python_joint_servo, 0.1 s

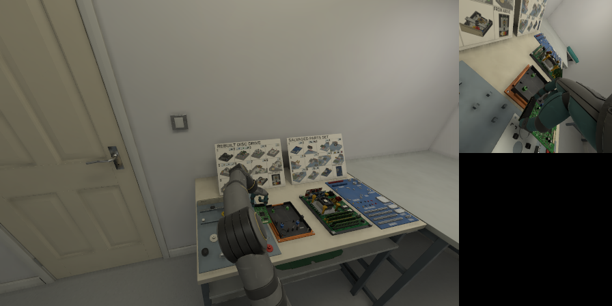R joints -32 40 -46 79 -10 72 88, 525 -94 85, -6 1 -100, -6 -100 0, 30, tips 13 11 104, 14 69 106, 5 37 53. Torso joints 427. Base. Camera 30 142 629, 87 -16 -46, -18 -98 0
arm.servo_j([-0.560, 0.696, -0.809, 1.375, -0.170, 1.256, 1.543])
arm.gripper.move(0.030)
arm.move_thumb(0.013, 0.011, 0.104)
arm.move_index(0.014, 0.069, 0.106)
arm.move_middle(0.005, 0.037, 0.053)
torso.move(0.427)
base.move(0.000, 0.000, 0.000)

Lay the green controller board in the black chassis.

arm.servo_j([-0.354, 0.767, -0.776, 1.256, -0.140, 1.195, 1.367])
arm.gripper.move(0.015)
arm.move_thumb(0.015, 0.039, 0.097)
arm.move_index(0.016, 0.041, 0.099)
arm.move_middle(0.005, 0.037, 0.054)
